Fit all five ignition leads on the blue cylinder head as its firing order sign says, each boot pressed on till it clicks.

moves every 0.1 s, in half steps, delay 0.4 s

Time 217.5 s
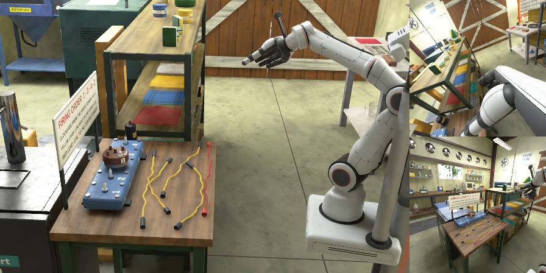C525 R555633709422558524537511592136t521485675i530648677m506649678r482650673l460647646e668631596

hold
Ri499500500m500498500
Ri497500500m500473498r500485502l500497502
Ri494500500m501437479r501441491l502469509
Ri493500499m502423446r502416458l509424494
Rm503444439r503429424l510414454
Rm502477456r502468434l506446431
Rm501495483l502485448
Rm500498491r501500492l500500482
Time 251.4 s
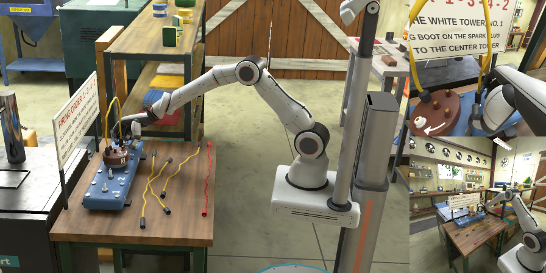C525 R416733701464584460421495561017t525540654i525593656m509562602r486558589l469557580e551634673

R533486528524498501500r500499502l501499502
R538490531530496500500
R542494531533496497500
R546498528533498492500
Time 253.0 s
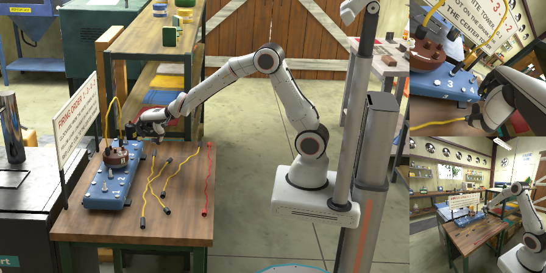C525 R446732718485596525415475545016t525540654i525593657m509562605r486557594l470555584e566619663

R525516470525500477500
R520518470527500478500
R519518472528500476500
R517518473528500476500
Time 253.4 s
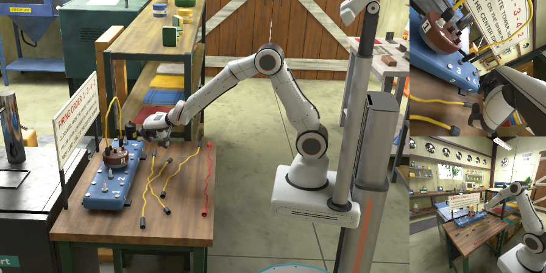C525 R454735714500590544410481540016t525540654i525593657m509562605r486557594l470555584e565618658

R516518474527500478500
R516518477527500478500
R515518483526500480500
R514520490520500483500
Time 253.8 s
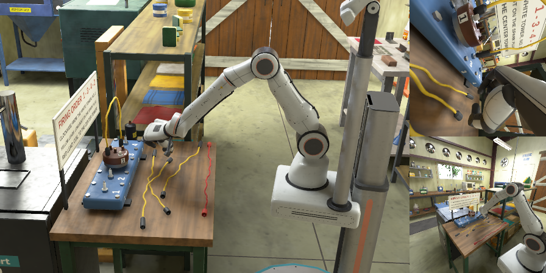C525 R460738709515577562408489536016t525540654i525593657m509562605r486557594l470555584e560621652

R513520496514502487500
R511512501506502492500
hold
hold
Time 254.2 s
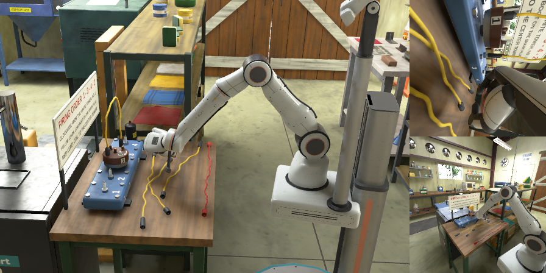C525 R464741705526560576406496535016t525540654i525593657m509562605r486557594l470555584e553627647

hold
hold
hold
hold
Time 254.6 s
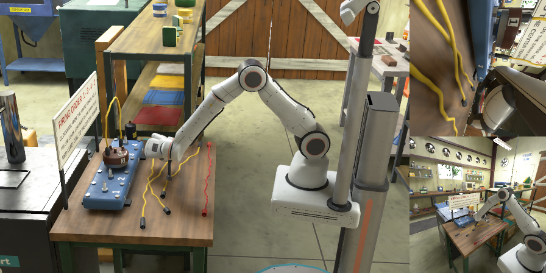C525 R466744704530553579406500535016t525540654i525593657m509562605r486557594l470555584e549630645

hold
R501500503
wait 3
R508506511
R513514523
R517524532
R516532533
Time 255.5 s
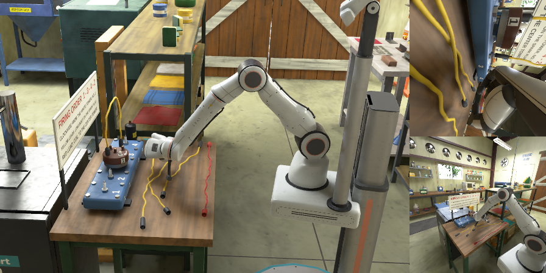C525 R465744705530553579406500535016t525540654i525593657m509562605r486557594l470555584e549630646

R511534526
R507530517502500501500
R507522508
R504516505
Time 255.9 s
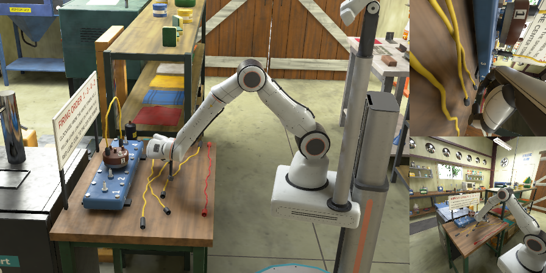C525 R467747709530553579407500535016t525540654i525593657m509562605r486557594l470555584e548631647

hold
R502502501
hold
hold
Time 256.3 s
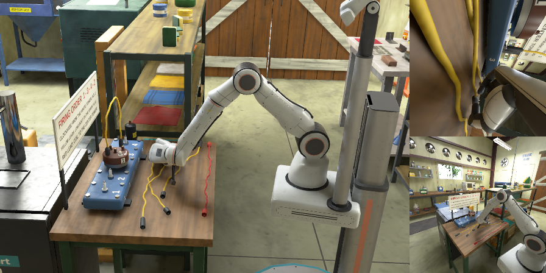C525 R469754713530553579407500536016t525540654i525593657m509562605r486557594l470555584e545634649

Rt500505500i500495500
R503498504
Ri500495500
R503498504i501495500
Rt500501500i501495500
R503498504t499502500i500495500
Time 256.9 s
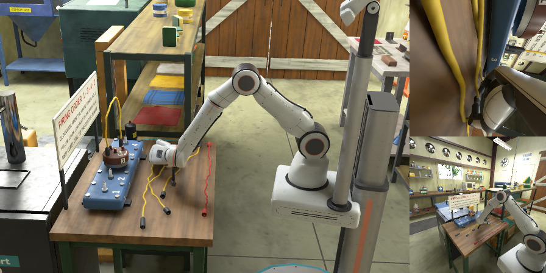C525 R469755713530553580406500535015t525541654i525593657m509562605r486557594l470555584e545635650

Rt499503500i500495500
R503500504t499504500i500495500
Rt501505498i501494497m500500498r500500498l500500499
R504498502t502510495i502489493m500500495r500500496l501500496
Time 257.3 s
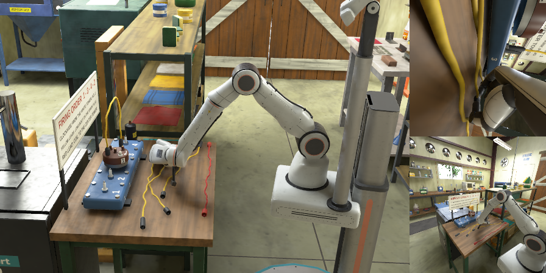C525 R469755714530553579406500535007t525545654i526586657m509562605r486557594l470555584e545635650

Rt503515492i503485490r500500496
Ri503486492m500500495r500500496l501501496
R502496501t502517493i503484492m500500496r500500496l501501496
R505484498500502504500t502518492i503483491m500500496r500500496
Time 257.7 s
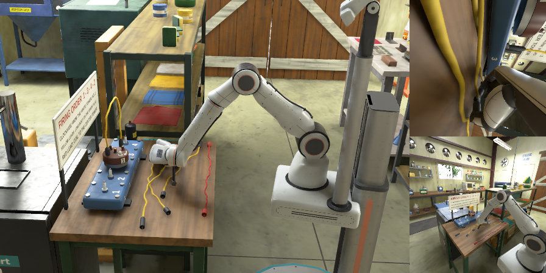C525 R469755714530553580406500535004t524547655i525583658m509562605r486557594l470555584e545635650

R508470497501504512500m500500496r500501496l500501497
R512464499500508522500m500500496r500501496l500501497
R513468505499512529500i504482490m500500496r500501496l500501497
R515472506499514531500m500500496r499501496l500501497
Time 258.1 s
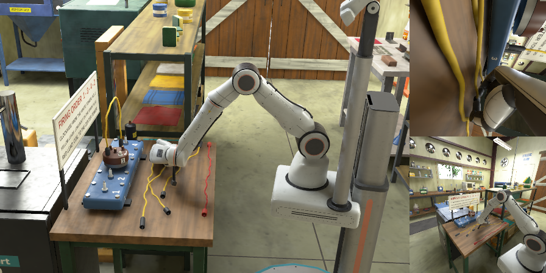C525 R469755714530553579406500535003t525547654i526582656m509562598r486557588l470556579e545635650

R515474506500512534500
R515474506500510534500t502518491m500501497r499502498l500501498
R517474507499510533500
R517474507499510533500
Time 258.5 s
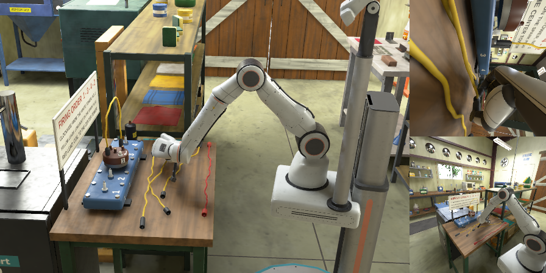C525 R471749714526558578410486541003t525547655i526582657m509562593r486558583l470558575e549630650

R514474507499510533500t504518492m500501499r500502499
R512472506499508533500
R513470505499506533500
R512470504496506534500
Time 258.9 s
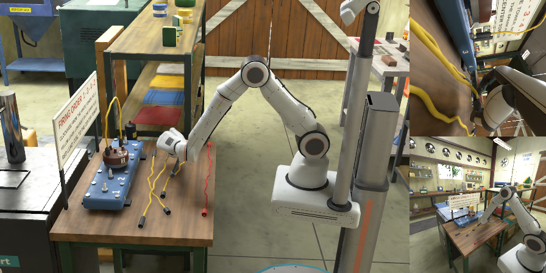C525 R474744715516564575420464548003t523548654i529582657m509563589r486559580l469559573e553627650

R507470504496506534500
R504470502494504533500
R500468500491502534500
R496464498490500533500t505518492
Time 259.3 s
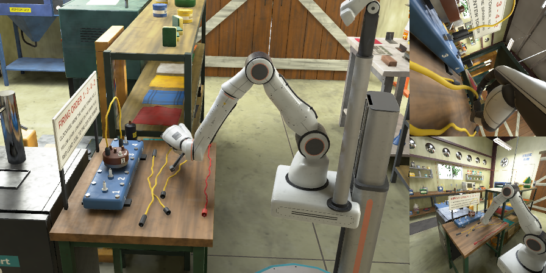C525 R476738716503568573435445553004t523548654i529582657m509564589r486561580l469559572e556624650

R489462494490498533500
R480464490486496531500
R472462485483494529500
R462462482477494526500
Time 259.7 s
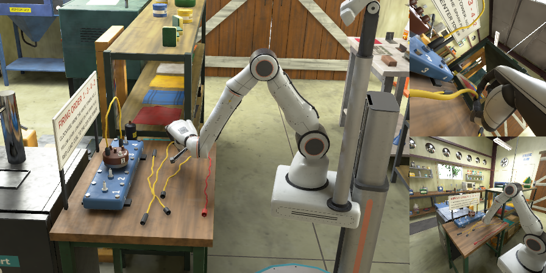C525 R475731716486570570453434558004t523548654i529582657m509564589r486561580l469559572e560621650

R453462478475492523500
R445464476472490519500t506518491
R440466473469490516500
R434466470467492512500
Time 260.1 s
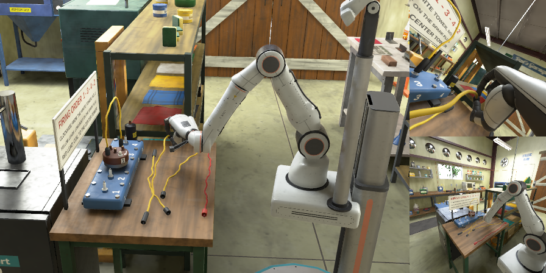C525 R470724713467572561468431564004t524548654i529582657m509564589r486561580l469559572e566617650

R433470469467492508500
R431476468466492505500
R432480471464492504500
R432482471463494501500
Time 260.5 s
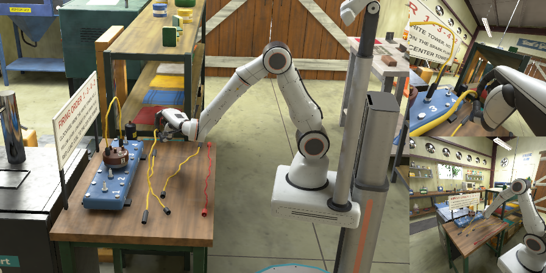C525 R456717707453577543473441576004t526548654i529582657m509564589r486561580l469559572e571614650

R433484472464494499500
R436488471465496498500
R441492474466498496500
R443496475469498495500
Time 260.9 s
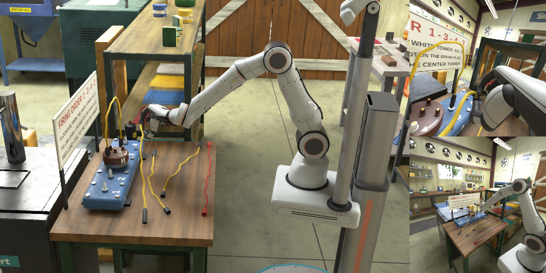C525 R440712699448583520472461588004t526547655i529582657m509564589r486561580l469559572e571614651

R443500475472498497500
R442506472479500498500
R445512471488500498500t500519491i500481489
R460518477494500499500
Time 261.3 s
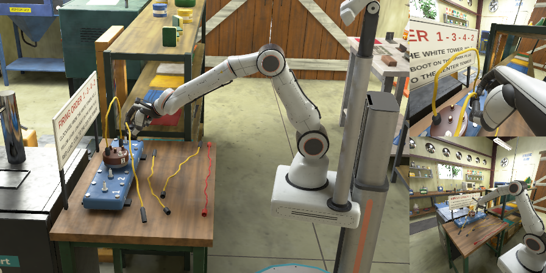C525 R425710691449586496469486594004t526547655i529582657m509564589r486561580l469559572e565618652

R480520487
R493510496
R500502500
hold
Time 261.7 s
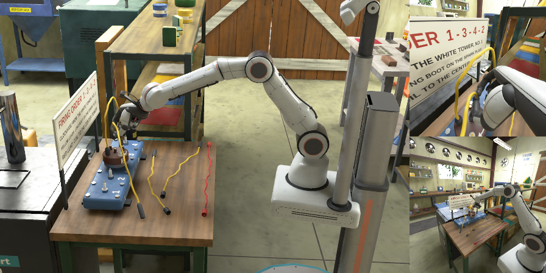C525 R412712684452586482469502595004t526547655i528582657m509564589r486561580l469559572e555625653

hold
hold
R502502501504500502500
R502508501505500503500
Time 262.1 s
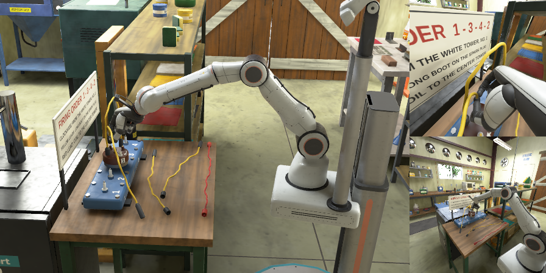C525 R409715683452586482469503595004t523548655i526582657m509564589r486561580l469559572e552628653

R503514499
R502516501
R502514501499500502500
R502510501
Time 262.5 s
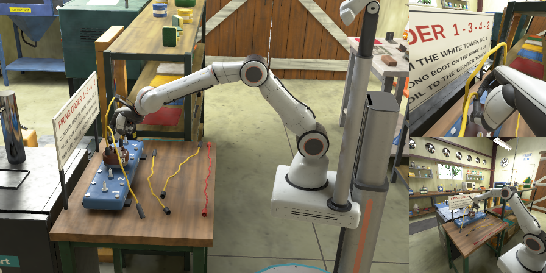C525 R409715683451585483469502595004t523548655i526582657m509564589r486561580l469559572e552628653

R500510500
R500512500
hold
hold
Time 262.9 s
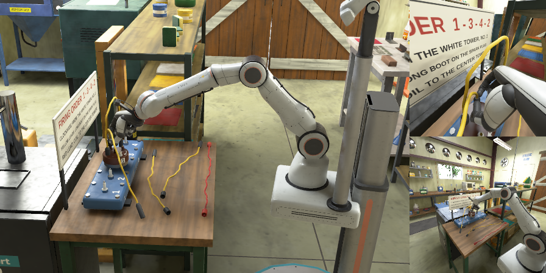C525 R409718683450585484469500595004t523548655i526582657m509564589r486561580l469559572e551628653

hold
hold
hold
R500508500
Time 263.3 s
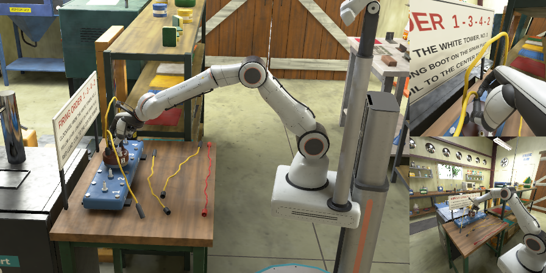C525 R409720682450585483469500595004t523547655i526582657m509564589r486561580l469559572e550629653

R500514500
R502520501
R502524501
R502528501
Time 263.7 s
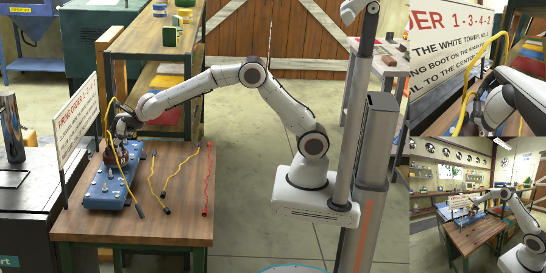C525 R409720682450585483469500595004t523547655i526582657m509564589r486561580l469559572e550629653

R503526499
R501526498
hold
hold
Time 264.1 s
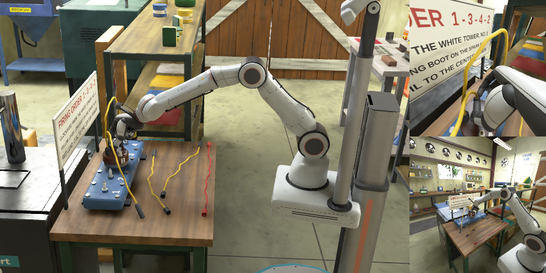C525 R409722683450585484469500595004t524547654i526582657m509564589r486561580l469559572e550629653

R501520498t501510497i501490496
R501514498t499500500i500499500
R501508498t500499500i500501500
R501502498t500498500i500502500
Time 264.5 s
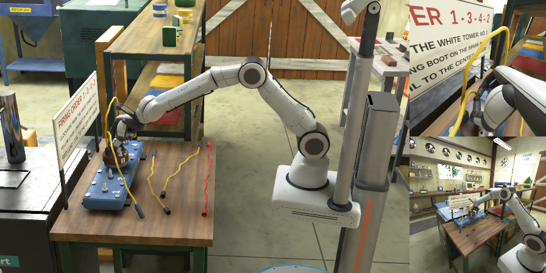C525 R409722683449584483469500595005t524547654i526582656m509564589r486561580l469559572e550629653

R501498498t500497500i500502500
R501492498t500497500i500503500
R503490499t500493501i499510500m500499506r500499502l500500503
Rt500495501i498511500m500499508r500497509l500498505
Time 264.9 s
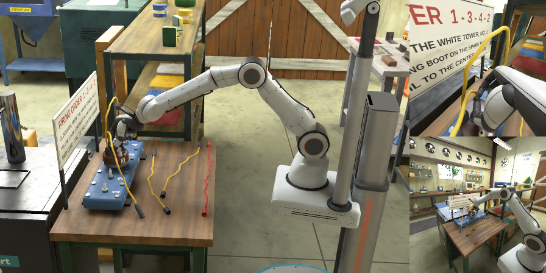C525 R409722683450585483469500595006t524546654i526583656m509564589r486561580l469559572e550630653

R504496502t501498501i499506500m500501510r500499507l501497509
Rm500500509r500499504
Rt500501500i500498500m500499508r500500503l500500504
Rl500500503
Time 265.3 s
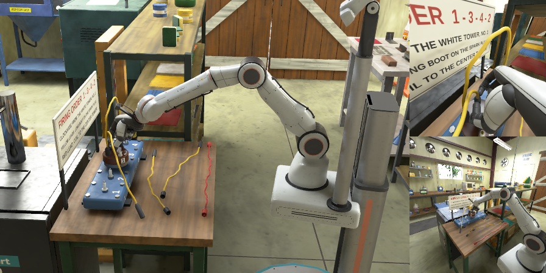C525 R409722682450585483469500595012t524542654i525588656m509563590r486561580l469559573e550629653

R504496500r500500503
R514486498m500500502r500500503l501500502
R529476492l501500502
R549472480497502505500r500499502
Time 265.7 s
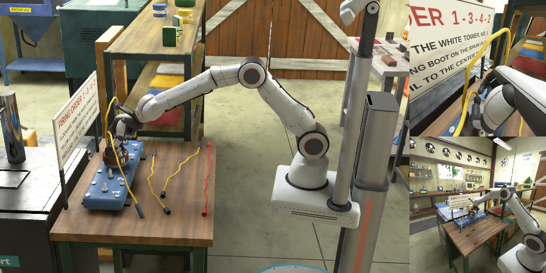C525 R409721682450585483469500595017t524540655i524594656m509562602r486559588l469556581e550629653

R561474469493504510500r500499502
R567480463487508516500
R566486460483510520500
R565492457477508522500
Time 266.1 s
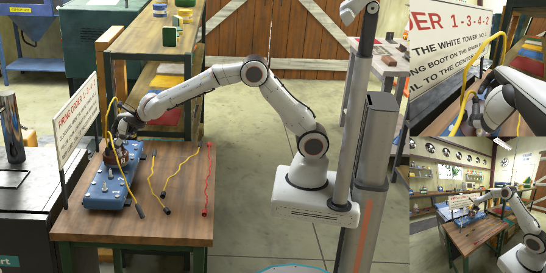C525 R412719682450585483469500595016t524540655i524593657m509562605r486559592l470556584e553626652

R566496455472506519500
R567498454468504517500
R564500450468502515500
R563504447465500511500
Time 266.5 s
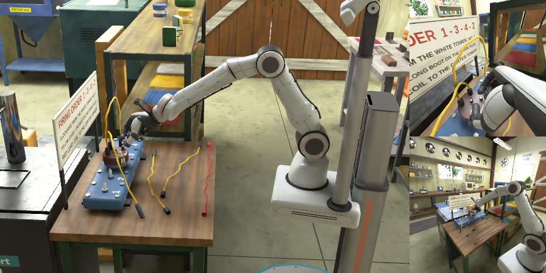C525 R425714674439576480474505597016t524540655i524593657m509562606r486557593l470556585e567617650

R561504448464500508500
R554504453467498503500
R546506459469498499500
R541506460470498498500
